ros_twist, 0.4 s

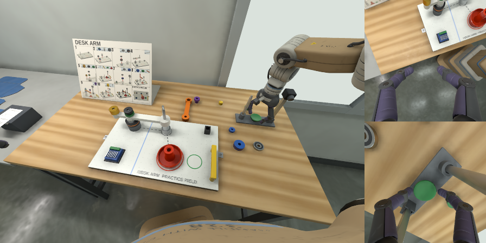R 457 -465 851, 0 -1 -100, 97 25 0, 53, tips 0 -35 146, 0 35 146. L 357 356 1077, 23 -19 -95, -64 -77 0, 50, tips 0 34 146, 0 -33 147. Base. Head -13 49. Camera 101 -17 1322, 64 -15 -75, -22 -98 0

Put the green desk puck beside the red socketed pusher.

right_twist: {linear: {x: 0.000, y: 0.000, z: 0.000}, angular: {x: 0.00, y: 0.00, z: 0.00}}
right_gripper: {position: 0.030}
right_thumb: {thumb_x: 0.000, thumb_y: 0.034, thumb_z: -0.007}
right_index: {index_x: 0.000, index_y: -0.045, index_z: -0.010}
left_twist: {linear: {x: 0.000, y: 0.000, z: 0.000}, angular: {x: 0.00, y: 0.00, z: 0.00}}
left_gripper: {position: 0.050}
left_thumb: {thumb_x: 0.000, thumb_y: 0.000, thumb_z: 0.000}
left_index: {index_x: 0.000, index_y: 0.000, index_z: 0.000}
cmd_vel: {linear: {x: 0.000, y: 0.000}, angular: {z: 0.000}}
head: {pan: 0.00, tilt: 0.00}
